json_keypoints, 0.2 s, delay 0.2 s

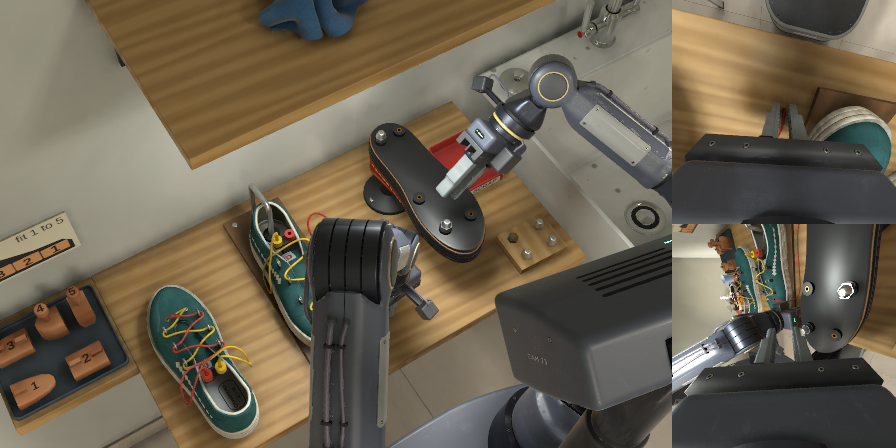R 440 -226 1036, 0 71 -71, 0 -71 -71, 22. L 401 -90 813, 1 0 -100, -11 99 0, 12. Base. Camera -103 317 2135, 45 -28 -85, -52 -86 1
{"right": {"points": [440.7, -311.0, 1121.2, 440.4, -211.4, 1051.1, 440.4, -241.2, 1021.3]}, "left": {"points": [399.8, -89.4, 932.7, 398.7, -73.6, 812.7, 402.4, -105.5, 812.8]}, "base": [0.0, 0.0, 0.000]}

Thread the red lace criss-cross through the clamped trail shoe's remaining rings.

{"right": {"points": [440.6, -311.0, 1121.2, 440.4, -211.4, 1051.1, 440.4, -241.3, 1021.3]}, "left": {"points": [421.8, -86.7, 932.3, 420.8, -70.9, 812.2, 424.4, -102.8, 812.3]}, "base": [-0.2, 0.2, 0.000]}
